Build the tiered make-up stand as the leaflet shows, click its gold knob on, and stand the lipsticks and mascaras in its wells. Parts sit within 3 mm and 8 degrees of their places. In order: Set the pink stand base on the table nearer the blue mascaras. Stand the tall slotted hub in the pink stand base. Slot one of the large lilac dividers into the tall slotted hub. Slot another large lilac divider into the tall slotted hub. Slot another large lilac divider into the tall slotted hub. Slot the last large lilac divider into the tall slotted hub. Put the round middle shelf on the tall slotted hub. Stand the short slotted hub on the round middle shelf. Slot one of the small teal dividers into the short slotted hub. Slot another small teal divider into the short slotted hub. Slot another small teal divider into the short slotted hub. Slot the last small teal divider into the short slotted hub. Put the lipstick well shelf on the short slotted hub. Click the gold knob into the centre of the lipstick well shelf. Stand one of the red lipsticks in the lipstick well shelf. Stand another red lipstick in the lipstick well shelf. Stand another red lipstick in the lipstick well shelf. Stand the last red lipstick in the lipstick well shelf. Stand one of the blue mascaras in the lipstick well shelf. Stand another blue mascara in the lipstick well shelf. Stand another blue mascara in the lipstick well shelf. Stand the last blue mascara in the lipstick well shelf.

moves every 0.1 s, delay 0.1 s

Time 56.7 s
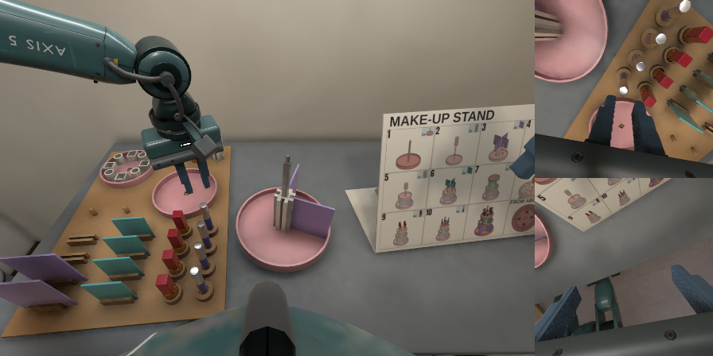C545 R589546297500600500599500484110e634525248 L468583326500600500410500457021e408499291

L460502484500481500500e459519476
L461502484500481501500e461522475
L460502484499481501500e462526472
L459502485499481501500e466523469
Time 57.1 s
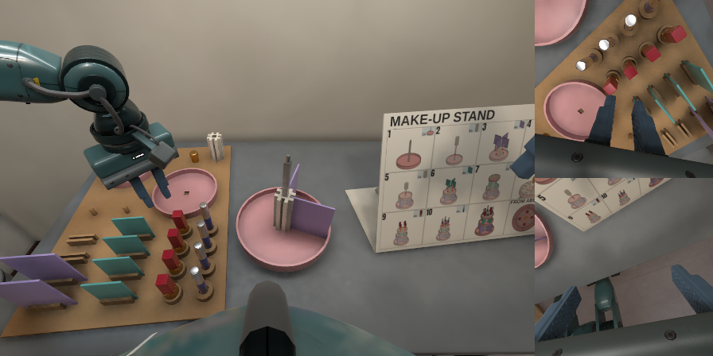C545 R589546297500600500599500484110e634525248 L449584319500600500428500430021e390507281

L460502484500480500500e470522466
L460502484500480500500e472526464
L460503483500481500500e475528462
L461503484499481501500e478529462
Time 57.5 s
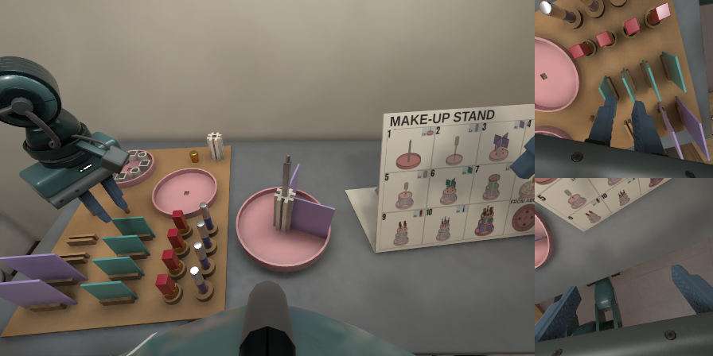C545 R589546297500600500599500484110e634525248 L432585312501600500451500413021e376518266

L460502484499481501500e482530461
L459502484499481501500
L460502484500481500500
L460502484500480500500
